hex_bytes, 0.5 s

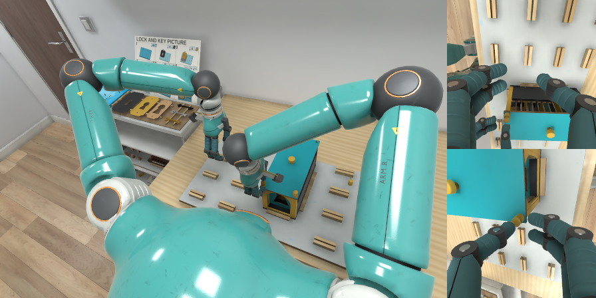R 10 616 458, 17 94 31, -45 35 -82, 15, tips 0 -17 147, 12 16 147, -12 16 146. L -99 575 568, 0 100 0, 47 0 88, 36, tips 0 28 145, 12 -26 146, -12 -26 147. Base. Camera 798, -11 71 70, 99 16 0

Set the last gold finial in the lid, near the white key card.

AF24E47F26A2868AE6DFD800800800800800800800800800800800800800800800B62800800800800800800800800800800800800
